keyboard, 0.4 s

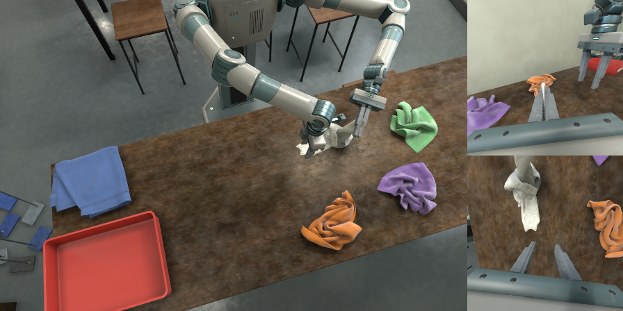R 243 1080 498, -1 100 0, 13 0 -99, 50. L 440 1055 549, -33 26 -91, -94 -17 30, 3. Base. Camera 1238, -4 91 40, 100 4 0

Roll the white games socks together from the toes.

R> a70 r22 w4 q9 L> a1 x3
